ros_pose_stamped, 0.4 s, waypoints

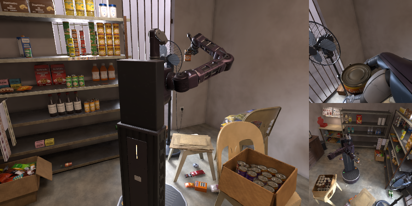R 530 -41 1290, 23 75 -62, 96 -28 1, 46, tips 13 12 104, 19 72 107, 5 71 106, -9 36 47, -18 36 42. Base. Camera -888 -515 1348, 84 46 -30, 48 -88 -1
pose: {position: {x: 0.5296, y: -0.0407, z: 1.2903}, orientation: {x: -0.720, y: -0.539, z: -0.351, w: 0.259}}
gripper: {position: 0.0462}
thumb: {thumb_x: 0.0129, thumb_y: 0.0124, thumb_z: 0.1044}
index: {index_x: 0.0195, index_y: 0.0718, index_z: 0.1075}
middle: {middle_x: 0.0050, middle_y: 0.0705, middle_z: 0.1056}
ring: {ring_x: -0.0088, ring_y: 0.0360, ring_z: 0.0468}
little: {little_x: -0.0184, little_y: 0.0356, little_z: 0.0424}
base: {forward: 0.0000, left: 0.0000, turn_left: 0.000}

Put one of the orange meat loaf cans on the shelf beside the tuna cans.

pose: {position: {x: 0.5296, y: -0.0406, z: 1.2907}, orientation: {x: -0.720, y: -0.539, z: -0.351, w: 0.258}}
gripper: {position: 0.0312}
thumb: {thumb_x: 0.0138, thumb_y: 0.0389, thumb_z: 0.0976}
index: {index_x: 0.0195, index_y: 0.0696, index_z: 0.1076}
middle: {middle_x: 0.0046, middle_y: 0.0483, middle_z: 0.0994}
ring: {ring_x: -0.0085, ring_y: 0.0357, ring_z: 0.0470}
little: {little_x: -0.0181, little_y: 0.0356, little_z: 0.0423}
base: {forward: 0.0259, left: 0.1124, turn_left: 0.149}
